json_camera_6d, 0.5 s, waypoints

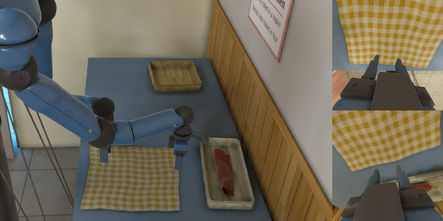R 49 200 1661, -7 82 56, 8 -56 82, 48. L -235 173 1670, -6 82 57, -8 56 -82, 48. Base. Camera 1201, 6 -82 -57
{"right": {"position": [0.049, 0.200, 1.661], "rotation": [-0.994, -0.101, 0.031, 0.082, -0.559, 0.825], "gripper": 0.048}, "left": {"position": [-0.235, 0.173, 1.670], "rotation": [0.995, 0.095, -0.031, -0.079, 0.564, -0.822], "gripper": 0.048}, "base": [0.000, 0.000, 0.000]}

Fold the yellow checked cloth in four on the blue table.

{"right": {"position": [0.047, 0.200, 1.656], "rotation": [-0.995, -0.098, 0.033, 0.083, -0.563, 0.822], "gripper": 0.048}, "left": {"position": [-0.238, 0.173, 1.666], "rotation": [0.995, 0.092, -0.033, -0.079, 0.568, -0.819], "gripper": 0.048}, "base": [-0.031, -0.045, 0.098]}
